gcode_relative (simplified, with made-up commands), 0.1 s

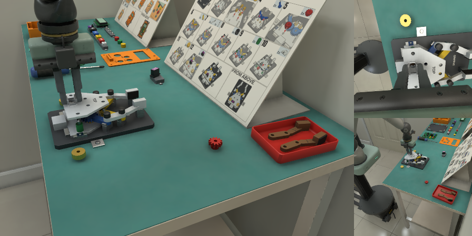R 461 196 67, 0 0 -100, 100 0 0, 18. Camera 410 -401 363, 38 77 -52, 90 -43 3

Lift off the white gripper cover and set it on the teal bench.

G91 G1 X6.2 Y12.4 Z3.7 A0.0 B0.0 C0.0 S0.3
